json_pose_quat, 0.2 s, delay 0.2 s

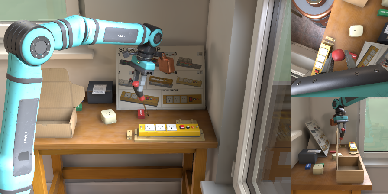R 695 -18 187, -27 7 -96, 27 96 0, 33. Base. Camera -410 -989 918, 68 57 -47, 64 -77 0
{"arm": {"position": [0.695, -0.018, 0.187], "rotation": [0.138, -0.135, -0.981, -0.019], "gripper": 0.033}, "base": [0.000, 0.000, 0.000]}

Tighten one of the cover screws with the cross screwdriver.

{"arm": {"position": [0.700, -0.024, 0.177], "rotation": [0.279, -0.103, -0.954, -0.029], "gripper": 0.031}}
